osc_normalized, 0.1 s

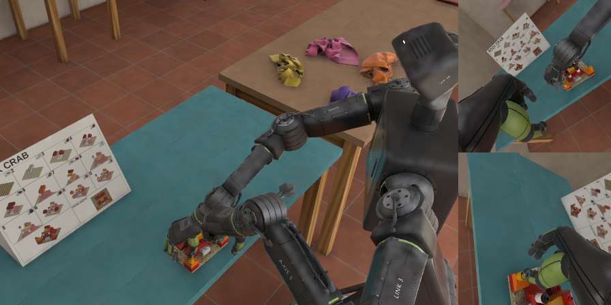R 551 169 83, -1 -1 -100, 92 40 -1, 24, tips 16 28 125, 24 67 125, 7 67 125, -10 40 66, -22 39 59. L 402 290 343, 0 -1 -100, -88 47 0, 25, tips 14 -19 124, 15 -75 125, 6 -43 74, -10 -40 66, -21 -39 60. Base. Camera 257 917 1164, 17 -74 -65, -97 -26 4

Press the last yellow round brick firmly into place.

[-0.001, -0.001, 0.022, 0.000, 0.000, 0.000, 0.50, -0.009, -0.008, -0.007, 0.000, 0.000, 0.000, 0.000, 0.000, 0.000, 0.000, 0.000, 0.000, 0.000, 0.000, 0.000, -0.004, -0.002, 0.002, 0.000, 0.000, 0.000, 0.48, 0.000, 0.000, 0.000, 0.000, 0.000, 0.000, 0.000, 0.000, 0.000, 0.000, 0.000, 0.000, 0.000, 0.000, 0.000, 0.000, 0.000, 0.000]
